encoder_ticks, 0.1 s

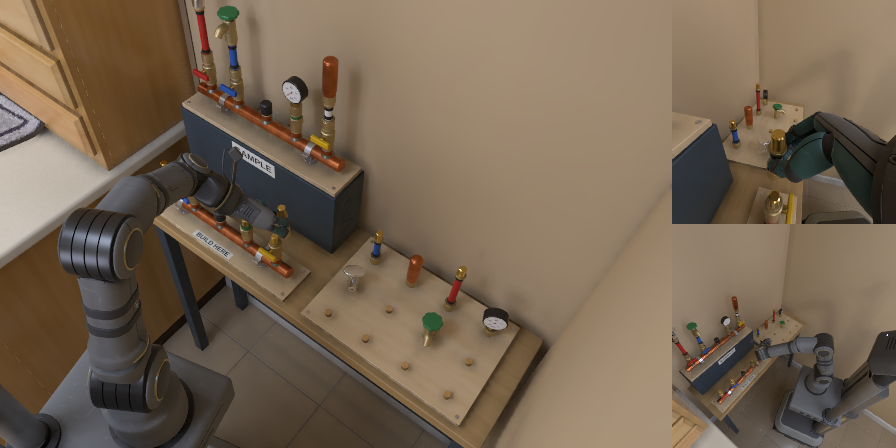R joints -17 9 -3 117 123 -68 -9, 465 -67 199, 56 -26 -78, -42 -91 0, 10, tips 13 27 104, 18 49 105, 3 49 105. Torso joints 569. Base. Camera -172 -410 1105, 58 21 -78, 38 -92 4
1860,2147,2013,3378,3452,1277,1948,10,13,27,104,18,49,105,3,49,105,569,0,0,2048

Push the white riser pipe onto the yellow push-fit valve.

1839,2166,2031,3367,3464,1256,1972,0,15,40,100,17,40,101,3,46,104,569,0,0,2048
